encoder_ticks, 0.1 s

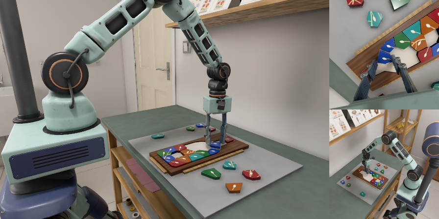R joints 1 46 -2 96 2 38 104, 555 -17 61, 0 0 -100, -95 30 0, 50. Torso joints 346. Base. Camera -7 -606 419, 46 84 -27, 87 -49 -3
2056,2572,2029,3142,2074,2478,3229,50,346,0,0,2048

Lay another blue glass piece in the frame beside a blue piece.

2057,2583,2029,3138,2075,2471,3227,44,346,0,0,2048
